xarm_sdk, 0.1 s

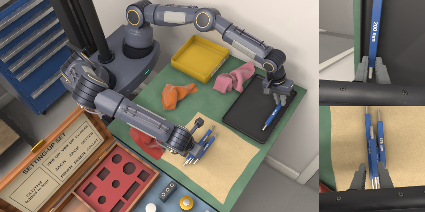R 610 -159 68, 0 36 -93, 100 0 0, 22. L 779 243 37, 36 0 -93, -93 2 -36, 13. Camera 889 -548 1091, -41 38 -83, 78 62 -10
right.set_servo_cartesian([609.8, -159.3, 67.9, -179.8, -21.1, 90.0])
right.set_gripper_position(172)
left.set_servo_cartesian([779.0, 243.2, 37.1, -158.7, 0.5, -91.1])
left.set_gripper_position(104)

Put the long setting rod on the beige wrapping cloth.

right.set_servo_cartesian([587.9, -184.6, 81.4, -179.7, -17.5, 90.0])
right.set_gripper_position(233)
left.set_servo_cartesian([766.5, 234.6, 48.2, -158.6, 0.3, -91.1])
left.set_gripper_position(2)
